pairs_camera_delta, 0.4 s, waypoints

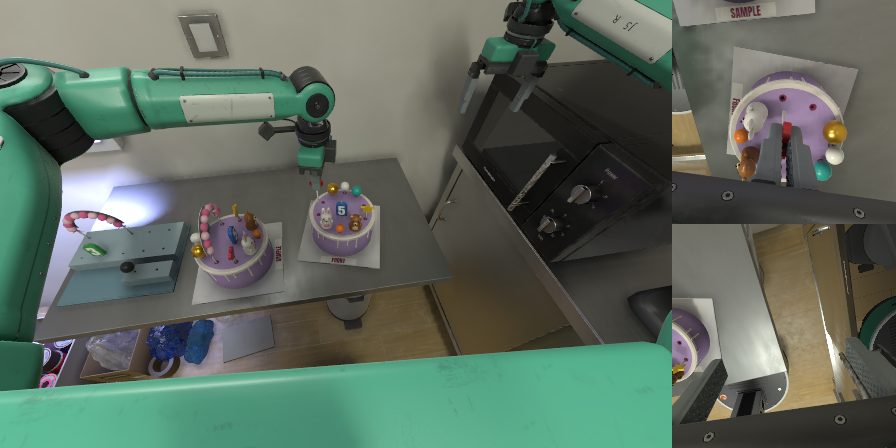R 336 -260 558, -1 61 79, 100 -5 5, 110. L -46 -97 607, -1 61 79, 11 -79 61, 5. Base. Camera 633, 0 -61 -79

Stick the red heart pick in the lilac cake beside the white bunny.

R: position x=+0 y=+0 z=+0 | L: position x=+0 y=+17 z=+21 rotation rx=+0.2 ry=+0.2 rz=+0.0 grip=+1 | base forward=+0 left=+0 turn_left=+0.0
